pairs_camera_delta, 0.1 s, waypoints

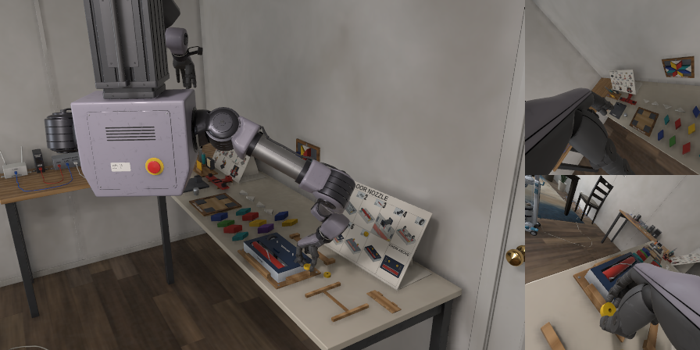R 162 325 1668, 1 93 36, -76 -23 61, 22, tips 15 25 125, 22 62 125, 5 63 126, -12 41 60, -27 39 55. L -291 -352 1837, 2 94 35, -1 35 -94, 96, tips 15 12 123, 26 -105 124, 5 -106 125, -16 -106 122, -40 -102 103. Base. Camera 967, -2 -94 -35

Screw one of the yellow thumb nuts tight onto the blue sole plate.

R: grip=-16 thumb thumb_x=+1 thumb_y=+9 thumb_z=-2 index index_x=+0 index_y=-3 index_z=-1 middle middle_x=+0 middle_y=-5 middle_z=-2 ring ring_x=+0 ring_y=+0 ring_z=+1 little little_x=+0 little_y=+0 little_z=+1 | L: position x=+0 y=+0 z=+0 | base forward=+1 left=+0 turn_left=+0.0
